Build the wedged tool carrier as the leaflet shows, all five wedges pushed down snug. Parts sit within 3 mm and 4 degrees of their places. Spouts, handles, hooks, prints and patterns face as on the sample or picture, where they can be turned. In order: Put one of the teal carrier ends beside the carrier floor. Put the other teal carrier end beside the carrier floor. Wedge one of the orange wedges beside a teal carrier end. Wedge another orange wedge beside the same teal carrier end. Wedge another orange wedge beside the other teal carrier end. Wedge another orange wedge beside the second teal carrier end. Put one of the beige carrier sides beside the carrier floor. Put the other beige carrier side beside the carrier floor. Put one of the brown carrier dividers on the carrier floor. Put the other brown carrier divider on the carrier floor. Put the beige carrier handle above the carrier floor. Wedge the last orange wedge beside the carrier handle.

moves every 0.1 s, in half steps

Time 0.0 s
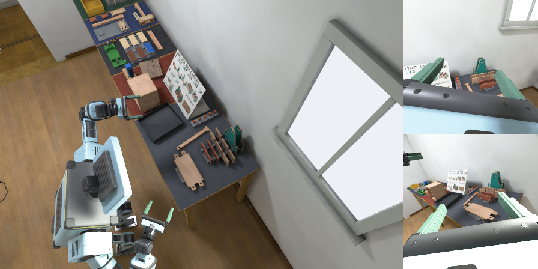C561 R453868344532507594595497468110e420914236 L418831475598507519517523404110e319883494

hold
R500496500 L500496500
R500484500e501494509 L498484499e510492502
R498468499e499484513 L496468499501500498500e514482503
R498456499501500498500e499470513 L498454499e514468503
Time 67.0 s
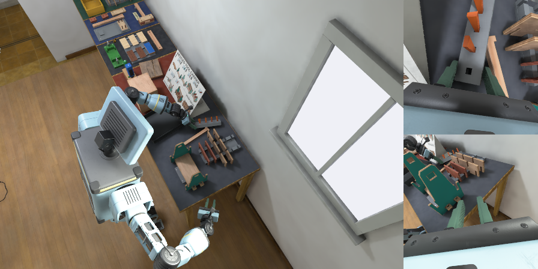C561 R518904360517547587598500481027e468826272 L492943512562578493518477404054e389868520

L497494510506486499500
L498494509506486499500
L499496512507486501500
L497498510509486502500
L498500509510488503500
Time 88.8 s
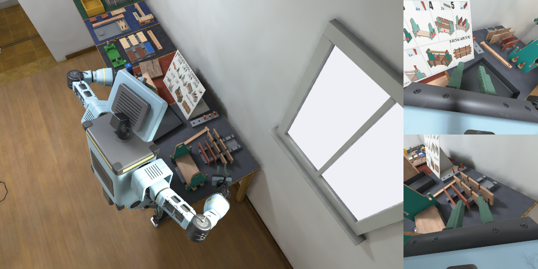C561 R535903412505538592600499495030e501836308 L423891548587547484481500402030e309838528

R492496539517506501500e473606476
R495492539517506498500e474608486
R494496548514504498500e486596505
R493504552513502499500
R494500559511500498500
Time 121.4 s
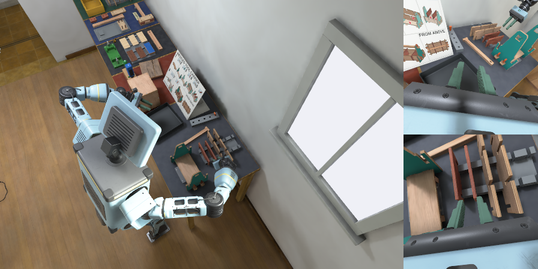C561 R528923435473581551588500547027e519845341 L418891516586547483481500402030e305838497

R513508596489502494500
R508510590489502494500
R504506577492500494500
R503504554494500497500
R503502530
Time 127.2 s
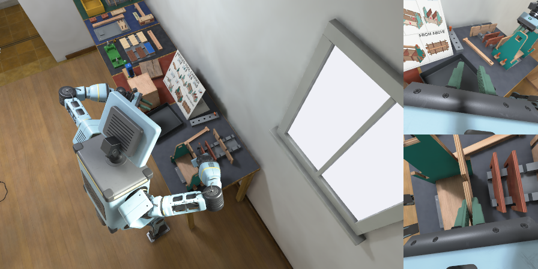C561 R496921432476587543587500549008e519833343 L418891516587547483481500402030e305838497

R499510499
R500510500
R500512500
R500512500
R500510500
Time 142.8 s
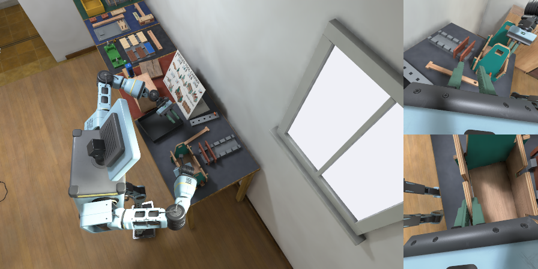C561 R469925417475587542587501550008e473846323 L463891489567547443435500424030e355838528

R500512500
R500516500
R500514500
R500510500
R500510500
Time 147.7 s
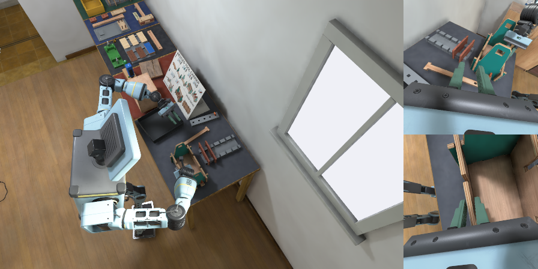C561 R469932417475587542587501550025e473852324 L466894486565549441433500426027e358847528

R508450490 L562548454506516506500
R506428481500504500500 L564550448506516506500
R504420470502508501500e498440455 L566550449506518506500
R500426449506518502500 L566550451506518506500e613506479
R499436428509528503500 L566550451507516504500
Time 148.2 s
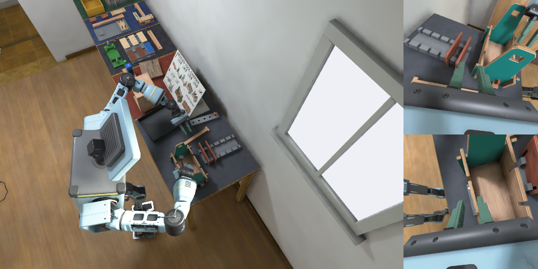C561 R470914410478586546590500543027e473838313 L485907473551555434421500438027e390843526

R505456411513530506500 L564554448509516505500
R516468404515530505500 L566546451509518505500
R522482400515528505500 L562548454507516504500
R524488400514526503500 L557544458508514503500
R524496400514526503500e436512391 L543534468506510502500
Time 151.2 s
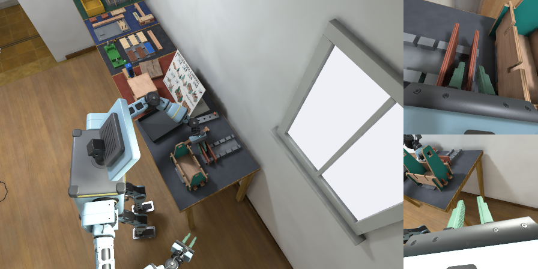C561 R492904311544548576586500450027e404845239 L508934453535564431411500454027e424860505

L500500500
L500500500500500500473
hold
hold
hold
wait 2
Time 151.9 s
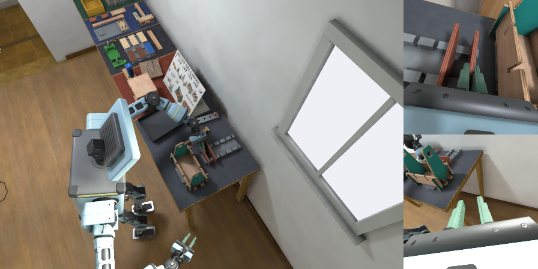C561 R492904311544548576586500450027e404845239 L508934453535564431411500454008e424860505

L500480500
L500458500e499464510
L500442500
L500440500
L500450500
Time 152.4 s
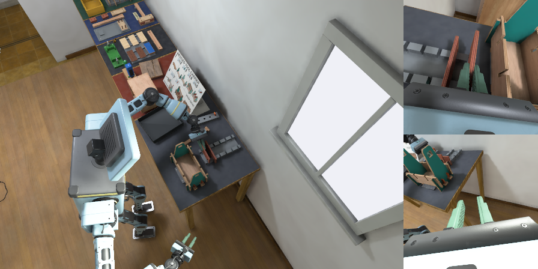C561 R492904311544548576586500450027e404845239 L508923453535564431411500454008e423851508

L500462500
L500480500
L500494500
hold
hold
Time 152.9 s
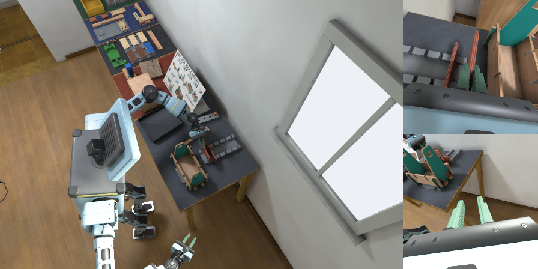C561 R492904311544548576586500450027e404845239 L508918453535564431411500455008e423848509

L500486494498492499500
L503472486498482499500
L503462478498474499500
L503456473496468499500
L502456469496464499500
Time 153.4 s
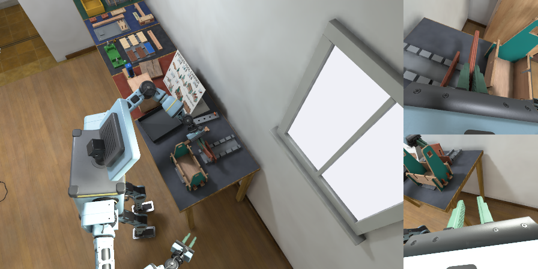C561 R492904311544548576586500450027e404845239 L509909448550561439423499436008e421840511

L498458468498464499500
L496464469499466497500
L493468470499466497500
L490474473498466499500e521434457
L489480477500466500500e516458465
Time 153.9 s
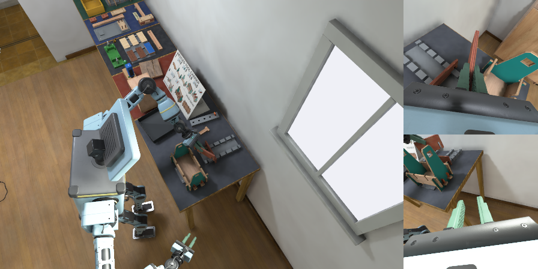C561 R492904311544548576586500450027e404845239 L507901439568560458448499415008e426818501

L484488480500466500500e515468469
L479488480500466500500e517478468
L475492481500464500500e517490474
L470496481500464500500e517502481
L467498485500464500500e517512487
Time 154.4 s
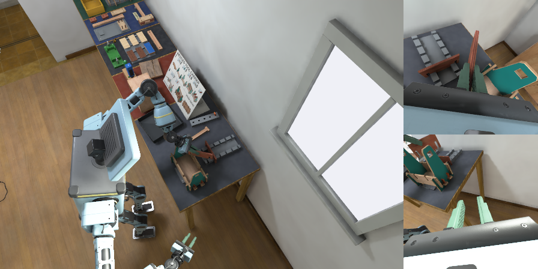C561 R492904311544548576586500450027e404845239 L500898434578560482479498402008e430813494

L466502488500466500500e522526486
L462506493499466502500e521530488
L461506495500464500500e524536487
L461504497500464500500e525542483
L458514500501464503500e527550484
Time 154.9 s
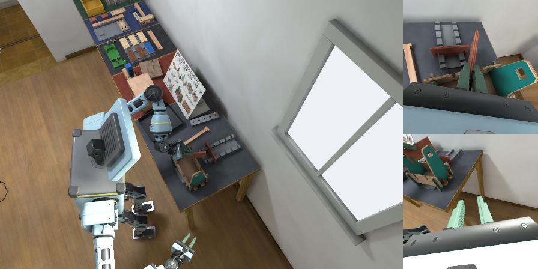C561 R492904311544548576586500450027e404845239 L489900432579561509512498401008e436822491

L459510503499464502500e525540477
R500498500 L459510503499464502500
L458514505499464502500
L460516505499466502500
L469526504499472502500
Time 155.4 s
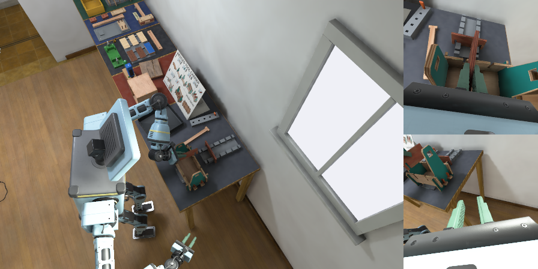C561 R492904311544548576586500450027e404845239 L477904434570563533544498410008e443831483

L480542502499480502500
L489546501499490502500
L497542501
L499536502
L500534500500500500500
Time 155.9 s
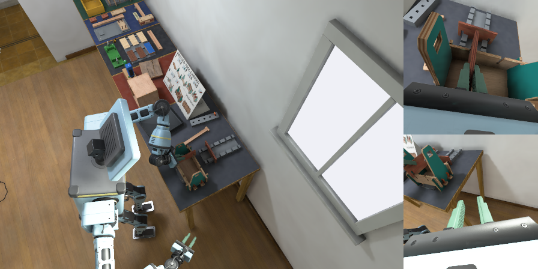C561 R492904311544548576586500450027e404845239 L475916434567564538550498413008e445840479

L501520498
hold
L500500500
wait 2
L500504500
L499508502
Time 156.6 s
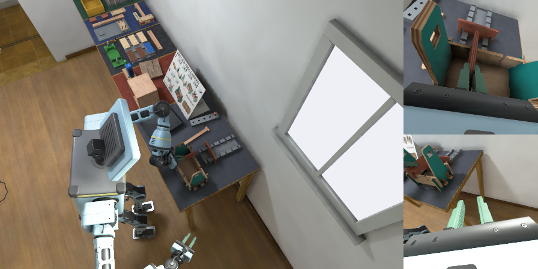C561 R492904311544548576586500450027e404845239 L475918434567564538550498414008e446843478

L499512502503500499500
L502512501
L500510500
L500510500
L500512500
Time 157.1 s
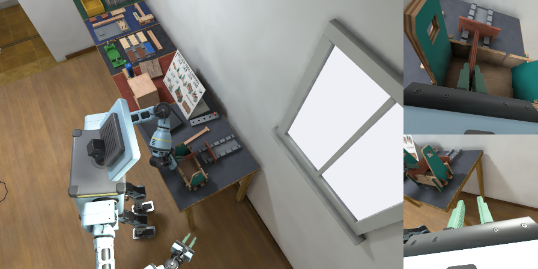C561 R492904311544548576586500450027e404845239 L476921434567563538550499414008e446845477

L500512500
L500510500
L500510500
L500512500
L500512500
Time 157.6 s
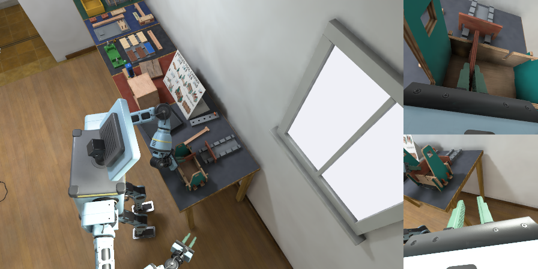C561 R492904311544548576586500450027e404845239 L476924434567563538550499414008e446847477

L500510500
L500510500
L500510500
L500510500
L500512500
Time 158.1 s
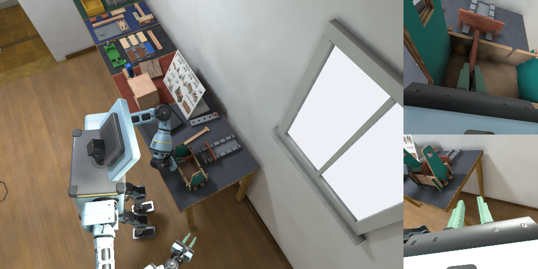C561 R492904311544548576586500450027e404845239 L476927434567563538550499414008e446849476

L498512499
L498510499
L500510500
L500510500
L500500500
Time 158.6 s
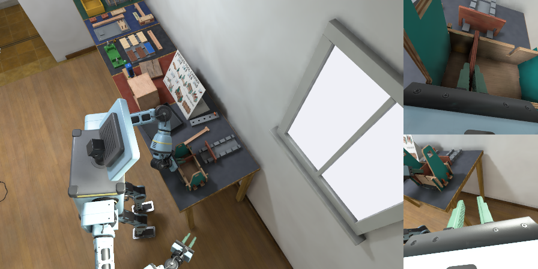C561 R492904311544548576586500450027e404845239 L476929434567563538550499413008e446850476

hold
hold
hold
R500498500
hold
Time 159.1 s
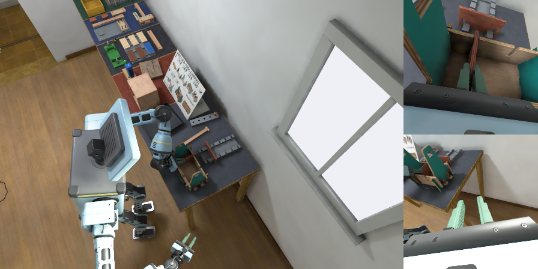C561 R492904311544548576586500450027e404845239 L476929434567563538550499414008e446850476

L500500500500500500519
hold
hold
hold
L498494499
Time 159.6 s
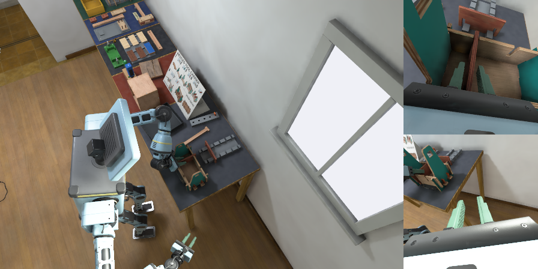C561 R492904311544548576586500450027e404845239 L475929434567563538550499413027e446850476

L491474495
L487452489500502500500
L501440484500508500500
L524438481500518500500
L549450479499528502500
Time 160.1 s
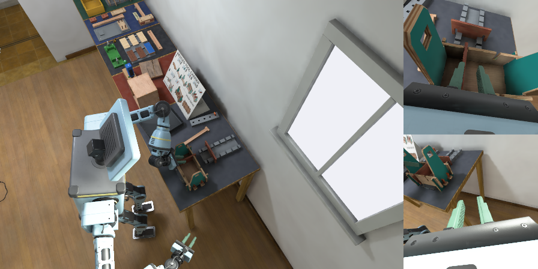C561 R492904311544548576586500450027e404845239 L477915430571563531541499409027e446842477

L567464483499532502500
L571472490499534502500
L567478495499536502500
L561484500500538500500
L556488504500536500500e471496549
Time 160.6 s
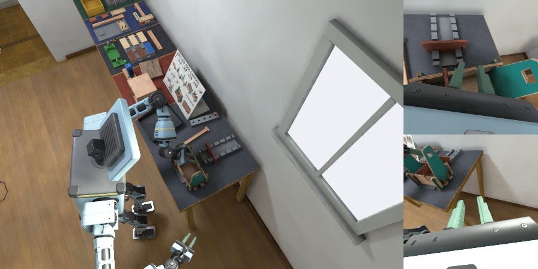C561 R492904311544548576586500450027e404845239 L496908428576564507509500400027e441831486

L551492511498536499500
L547496516498536499500
L542500519500536500500e471502543
L537500521500536500500e469512542
L533504526500536500500e471506536
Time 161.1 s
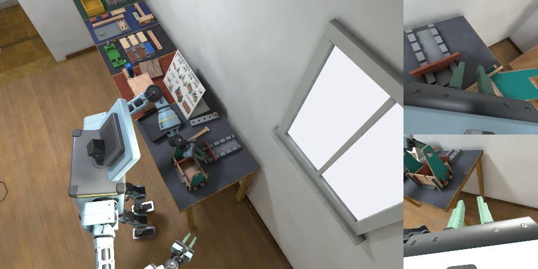C561 R492904311544548576586500450027e404845239 L508907433574564481475499403027e433832498

L530504529500536500500
L525512532500536500500
L523512531498536499500
L520516534498536499500
L517516537500536500500
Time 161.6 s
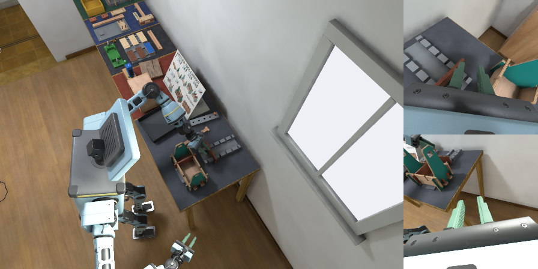C561 R492904311544548576586500450027e404845239 L515911443564564457444500417027e429830502

L512520540500536500500
L509524541500536500500
L509530543500536500500e507534498
L507530542500534500500e506550502
L504534544500534500500e506560502
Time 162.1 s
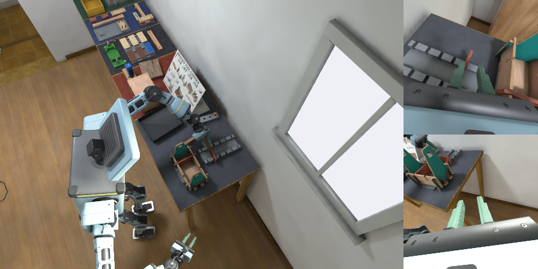C561 R492904311544548576586500450027e404844239 L517918455546564438420501440027e431836501

L502534539500530500500e508564496
L500530532499524502500e507554492
L501514522500516500500e505534491
L499512508
hold
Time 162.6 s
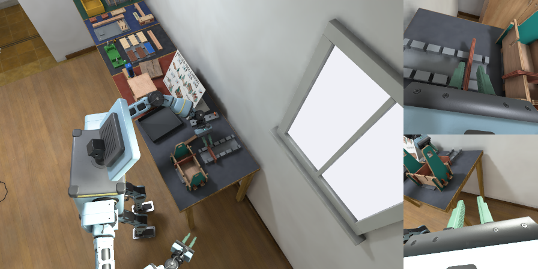C561 R492904311544548576586500450027e404845239 L517923461536564432411500454027e432847499

hold
L500500500500500500500
hold
L501504498
L503518492
L506530489e505534491
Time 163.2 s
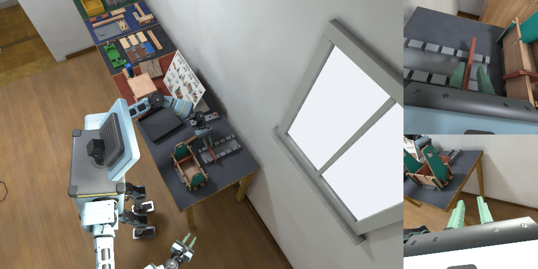C561 R492904311544548576586500450027e404845239 L518926460536564432411500454027e433849498

L508536488
L508536490
L506532489
L504526489
L502514494
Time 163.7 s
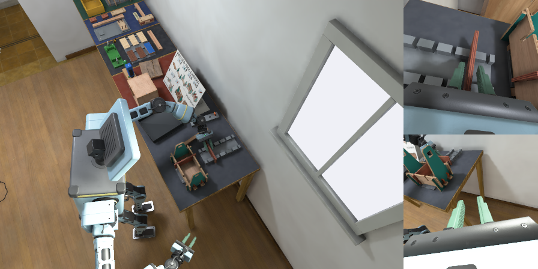C561 R492904311544548576586500450027e404845239 L519934457536564432411500454027e435857494

hold
hold
L500502500500500500473
hold
hold
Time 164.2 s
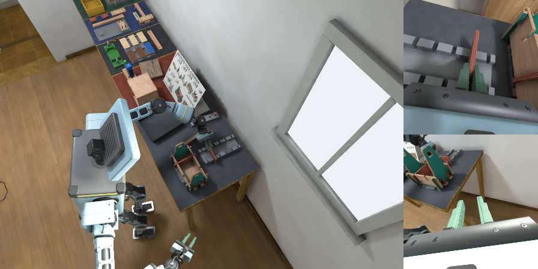C561 R492904311544548576586500450027e404845239 L519935457536564432411500454008e435858494

hold
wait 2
L500478500
L500458500
L500442500
L498440499
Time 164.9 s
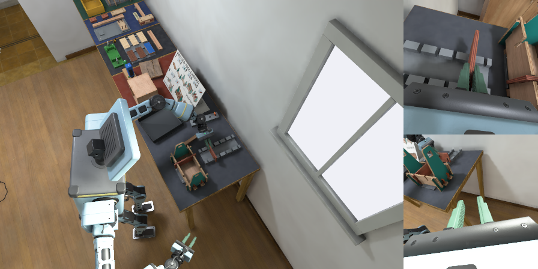C561 R492904311544548576586500450027e404845239 L519927457536564432411501454008e434852497

L500448500
L499462502
L500480500
hold
hold
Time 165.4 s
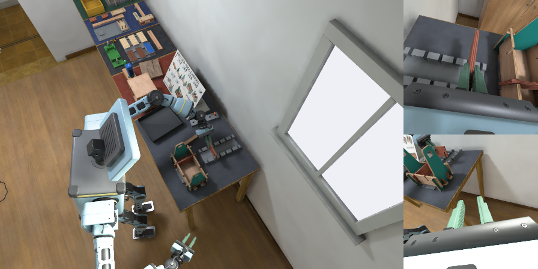C561 R492904311544548576586500450027e404845239 L519918457536564432411500454008e433846499

L498492487500490500500
L496484475500480500500
L495476466500470500500
L492474461500466500500
L488474460500464500500
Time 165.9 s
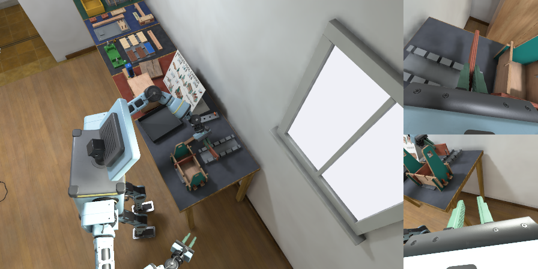C561 R492904311544548576586500450027e404845239 L518914450549564441423500437008e430837502

L486476459498462499500
L484478461498462499500
L483480464500462500500
L480482466502462501500
L480486466502462501500
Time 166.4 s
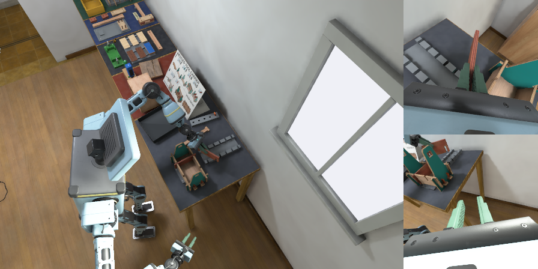C561 R492904311544548576586500450027e404845239 L513908439567563461450500413008e432822497

L477488467500462500500e517478468
L475490468500462500500e512498483
L471492467500462500500e515516486
L471492467500462500500e520530484
L469496468500464500500e522540484
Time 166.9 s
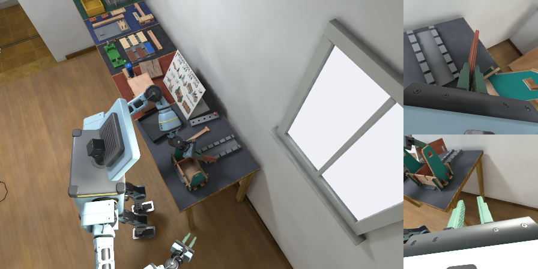C561 R492904311544548576586500450027e404845239 L506905430576564487484499401008e436822490

L467494467500462500500e525544477
L467496467500462500500e531534460
L467498467500462500500
L467500467500462500500
L465498465500462500500
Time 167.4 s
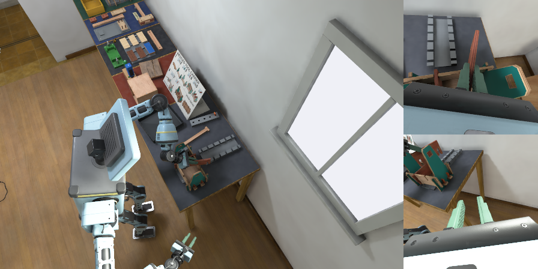C561 R492904311544548576586500450027e404845239 L496905421575565514520499402008e445830478

L465500465502462501500
L467504466502464501500
L474516472501468498500
L478530478501476498500
L489540490500488500500
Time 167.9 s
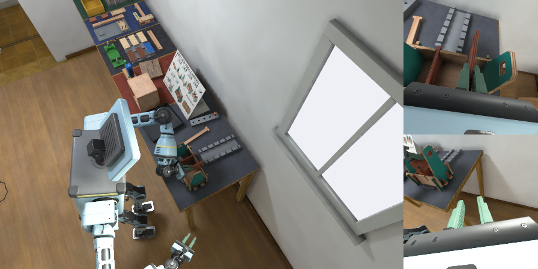C561 R492904311544548576586500450027e404845239 L488908413567564537549499413008e451838461

L497542497500496500500
L500540500
L500534500
L500520500
L500506500
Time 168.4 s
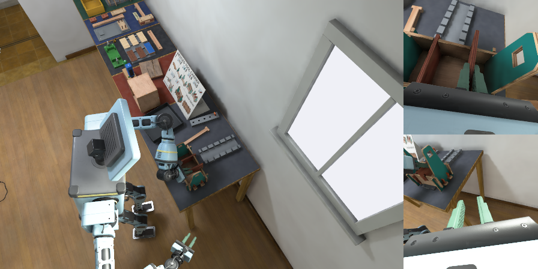C561 R492904311544548576586500450027e404845239 L488918412566564538550499414008e451845458

hold
hold
L500502500
L502506501
L502510501
L500512500
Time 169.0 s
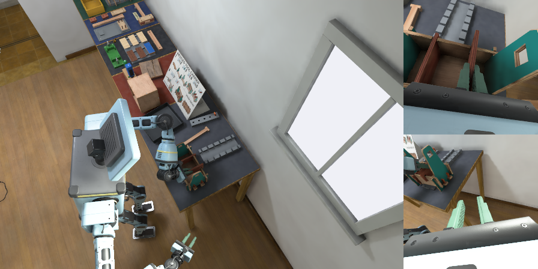C561 R492904311544548576586500450027e404845239 L488919412566564538550499414008e451845458

L499512502
L499512502
L500512500
L501510498
L500510500
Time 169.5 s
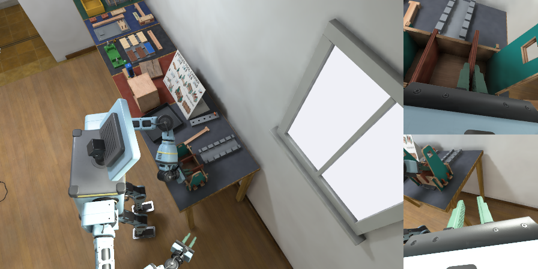C561 R492904311544548576586500450027e404845239 L488922413566564538550499414008e451848457

L500510500
L500512500
L500512500
L500512500
L500510500
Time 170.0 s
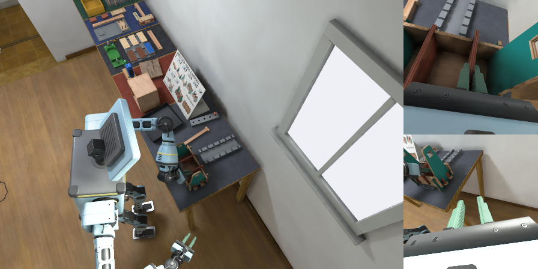C561 R492904311544548576586500450027e404845239 L488926413566564538550499414008e451850457

L500510500e500500494
L500512500
L500510500
L500512500
L500512500
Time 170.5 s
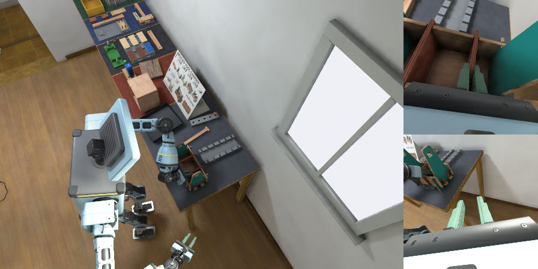C561 R492904311544548576586500450027e404845239 L488929413566564538550499414008e451851456

L500512500
hold
L500500500
hold
hold
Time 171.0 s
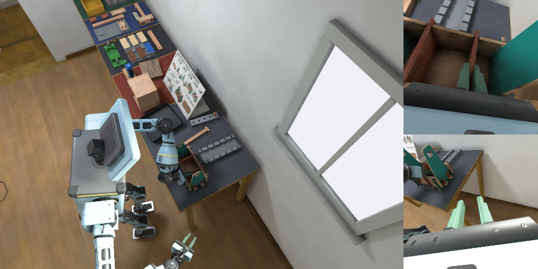C561 R492904311544548576586500450027e404845239 L488929413566564538550499414008e451852456

hold
hold
hold
L500500500500500500519
hold
hold
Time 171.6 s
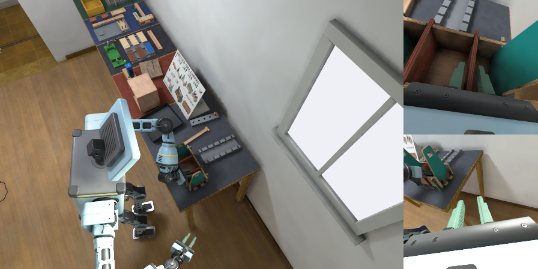C561 R492904311544548576586500450027e404845239 L488929413566564538550499414027e451852456

hold
L498498499
L491480495
L484456492
L484440499499508502500
L487438508499518504523
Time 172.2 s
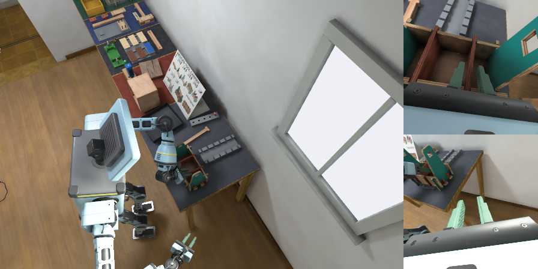C561 R492904311544548576586500450027e404845239 L485921412567565536548499412027e451846458

L495448520498526506500
L503462528498532506500
L505470534498536506500
L503472535497538508500
L503470535497538508500
